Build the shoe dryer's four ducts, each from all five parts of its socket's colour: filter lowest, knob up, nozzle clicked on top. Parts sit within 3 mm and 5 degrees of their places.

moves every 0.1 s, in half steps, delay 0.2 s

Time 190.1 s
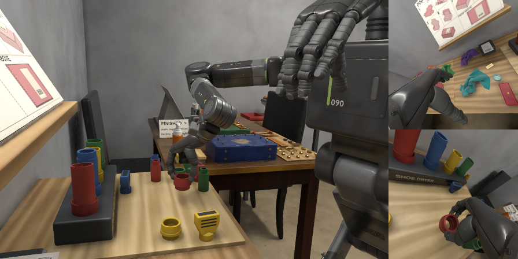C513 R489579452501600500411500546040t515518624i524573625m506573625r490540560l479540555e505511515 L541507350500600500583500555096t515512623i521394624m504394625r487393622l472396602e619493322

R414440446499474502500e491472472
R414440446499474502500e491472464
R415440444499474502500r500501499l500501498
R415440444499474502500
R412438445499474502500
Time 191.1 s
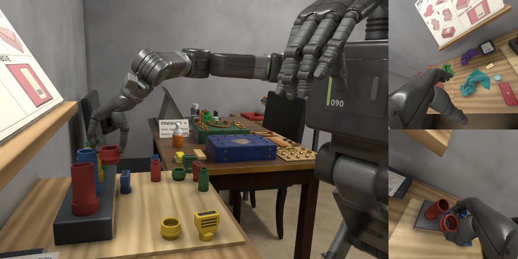C513 R445550424501600500400501504040t515518624i524573625m506573625r490543556l478542551e501499495 L541507350500600500583500555096t515512623i521394624m504394625r487393622l472396602e619493322

R473532484
R491530495501498503500
R502518501
hold
R503514502501500498500
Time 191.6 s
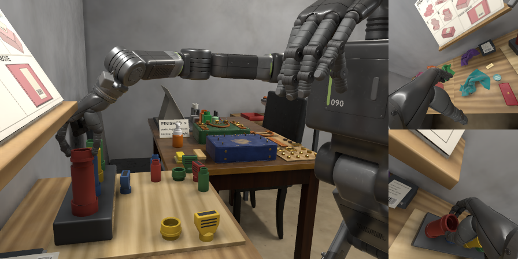C513 R435552417500600500400500494040t513518624i524573625m506573625r489543556l478542551e501502487 L541507350500600500584500555096t515512623i521394624m504394625r487393622l472396602e620493322

hold
hold
R503510502
R503506502
R502500501
R502496501
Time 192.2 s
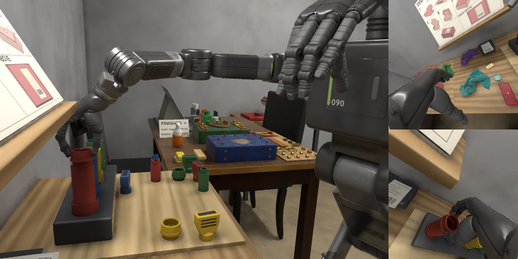C513 R435552417500600500400500494040t513518624i524573625m506573625r489543556l478542551e501502487 L541507350500600500584500555096t515512623i521394624m504394625r487393622l472396602e619494322

R503494502t505530492i498485497
hold
hold
hold
hold
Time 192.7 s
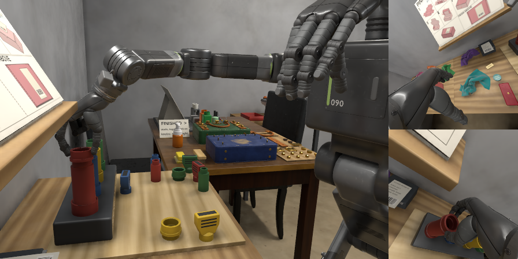C513 R435552417500600500400500494040t515518624i524573625m506573625r489543556l478542551e501501487 L541507350500600500583500555096t515512623i521394624m504394625r487393622l472396602e620493322

hold
R502502501
R502506501
R503510502
R503512502
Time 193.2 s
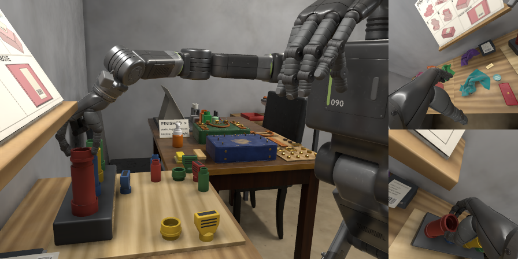C513 R435552417500600500400500494040t515518624i524573625m506572625r489543556l478542551e501502487 L541507350500600500584500555096t515512623i521394624m504394625r487393622l472396602e620493322

R503516502
R503518502
R503522502
R503526502
R504528500
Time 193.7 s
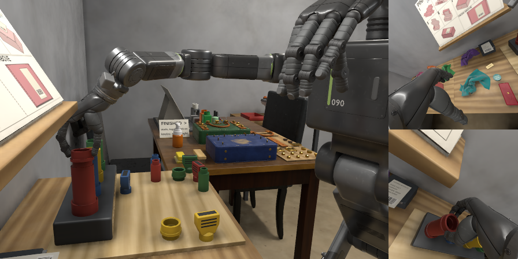C513 R435553418500600499400500494040t515518624i524573625m506573625r489543556l478542551e501502487 L542507350500600500584500555096t515512623i521394624m504394625r487393622l472396602e619493322

R504530500
R504532498
R502522497
R505512499t502530492i497484496m501487496
R507514500
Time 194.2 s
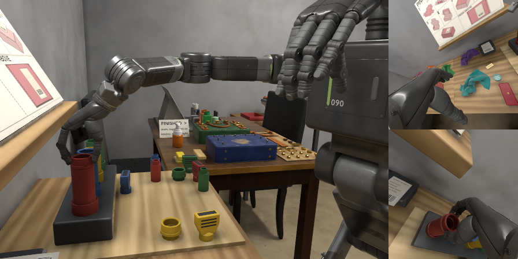C513 R435557417500600500400500494040t516518624i524573625m505572625r489543556l478542551e501504487 L541507350500600500584500555096t515512623i521394624m504394625r487393622l472396602e619493322

R506516501
R504520500
R504522500
R504524500
R504522500t501530492m500488498
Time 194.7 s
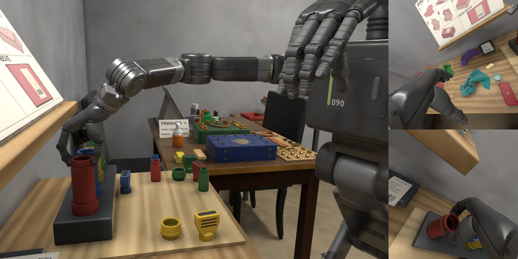C513 R435559417499600500400499494040t515518624i523573625m506572624r489543556l478542551e501505487 L541507350500600500584500555096t515512623i521394624m504394625r487393622l472396602e619493322

Re501500498
hold
hold
hold
R504508500t501517497i499491499m500493499
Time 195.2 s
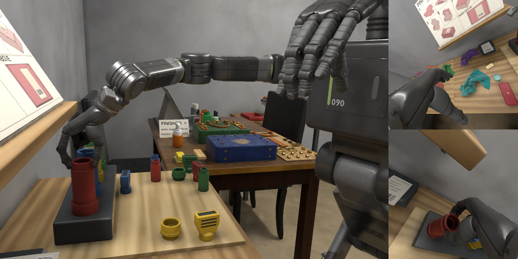C513 R435560417499600500400499494040t515518624i523573625m506572624r489543556l478542551e501505487 L541507350500600500584500555096t515512623i521394624m504394625r487393622l472396602e619493322

R503502499t500502500i500499500m500499500
R503500499t500499500i500501500m500501500
R503498499t500499500i500502500m500502500
Rt500499500i500502500
R504494500t500498500i500503500m500503500
R506474501t500493500i500507500m500508501r500498502l500499501
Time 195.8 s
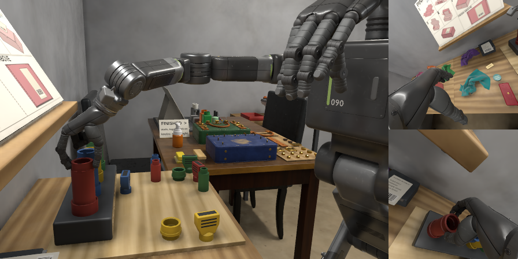C513 R435560417500600500400500494045t514515625i523576625m506574624r489543556l478542551e501505486 L541507350500600500583500555096t515512623i521394624m504394625r487393622l472396602e620493322

R513452501499502502500t500491500i500511500m500514501r500498506l501498505
R535436500499510502500t500493500i500508500m500510501r500500505l500499504
R561440499500518500500t501497500m500505500r500500503l500500505
R585466498500524500500r500500502l501499504
R603498496501528498500r500500502l501499504e501486503
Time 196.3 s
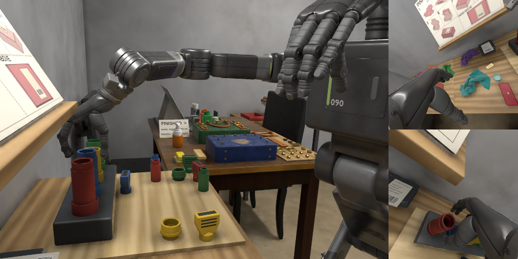C513 R441550417500600500400500500065t515507625i523586625m506587626r490541561l478540555e501500489 L541507350500600500583500555096t515512623i521394624m504394625r487393622l472396602e620493322

R610526496501530498500t500501500r500500502
R605538496501530498500r500500502
R603556496501530498500r500500502
R598560496500528500500
R591570496501526498500r500500501e501534468
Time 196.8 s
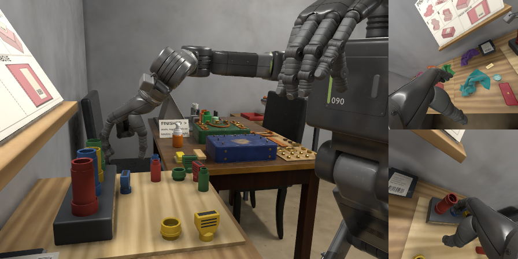C513 R466555416500600500403500524064t515507625i523586625m506587625r490541564l478539559e501501489 L541507350500600500583500555096t515512623i521394624m504394625r487393622l472396602e620493322

R581578497501522498500r500499501e502540469
R569588497501518498500e504548470
R557590499500516500500e507552474
R539592500500512500500e507550476
R525584501
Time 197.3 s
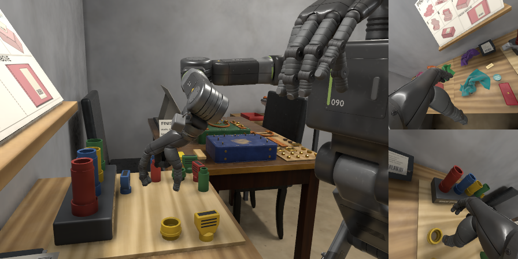C513 R485575415500600500409500542064t515507625i523586625m506587625r490540566l479539559e502511482 L541507350500600500584500555096t515512623i521394624m504394625r487393622l472396602e619493322

R513566501
R506548501500502500500
R503526502
hold
R502498501
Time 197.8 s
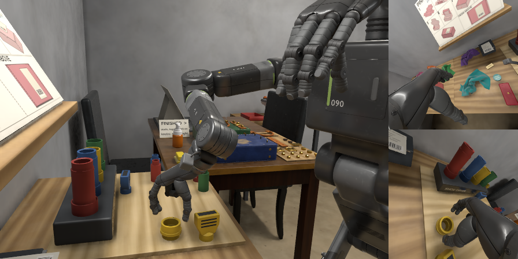C513 R488591415500600500411500545064t515507625i523586625m506587625r490540566l479539559e504520479 L541507350500600500584500555096t515512623i521394624m504394625r487393622l472396602e619494322

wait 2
R502510501t500504500i500495500m500495500
R502522501
R502528501t500504500m500495500
R499518502t500504500i500495500m500495500
R500508500t500504500i500495500m500495500
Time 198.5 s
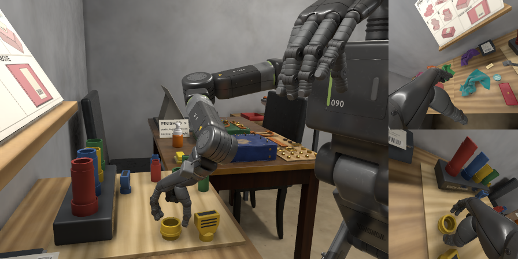C513 R488594415500600500411500545056t515511625i523581625m506582625r490540566l479539559e504522478 L541507350500600500584500555096t515512623i521394624m504394625r487393622l472396602e619494322

R502502501t500504500i500495500m500495500
Rt500504500i500495500m500495500
Rt500504500i500495500m500495500
Rt500504500i500495500m500495500
Rt500501500i500499500m500499500
